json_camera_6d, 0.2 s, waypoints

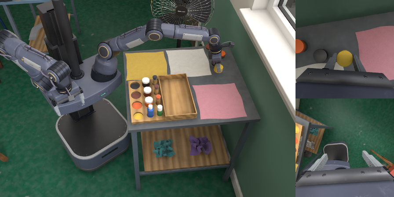R -353 38 1317, 1 65 76, -80 46 -39, 110. L 417 -185 1681, 31 65 69, -16 75 -64, 49. Base. Camera 1238, -1 -65 -76
{"right": {"position": [-0.353, 0.038, 1.317], "rotation": [0.602, 0.604, -0.522, -0.799, 0.461, -0.387], "gripper": 0.110}, "left": {"position": [0.417, -0.185, 1.681], "rotation": [0.937, -0.085, -0.339, -0.163, 0.751, -0.640], "gripper": 0.049}, "base": [0.000, 0.000, 0.000]}

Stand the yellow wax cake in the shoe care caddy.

{"right": {"position": [-0.353, 0.038, 1.317], "rotation": [0.602, 0.604, -0.523, -0.799, 0.461, -0.386], "gripper": 0.110}, "left": {"position": [0.383, -0.192, 1.650], "rotation": [0.940, -0.097, -0.327, -0.146, 0.753, -0.642], "gripper": 0.046}, "base": [0.000, 0.000, 0.000]}
